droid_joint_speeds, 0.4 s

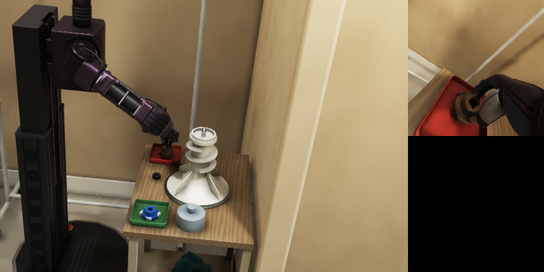R joints 61 11 -116 88 -148 22 -145, 359 141 47, 2 9 -100, 20 98 9, 31, tips 12 18 104, 20 62 105, 6 61 105, -8 35 47, -18 35 43. Torso joints 725. Base. Camera 472 -1764 1208, 2 87 -50, 99 4 10

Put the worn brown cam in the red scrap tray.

[-0.02, -0.07, -0.06, -0.14, 0.07, -0.06, -0.02, 0.79, -0.002, -0.035, 0.010, 0.003, 0.018, 0.003, 0.001, 0.015, 0.003, 0.000, 0.004, -0.001, 0.000, 0.000, 0.000, 0.000, 0.000, 0.000, 0.000]
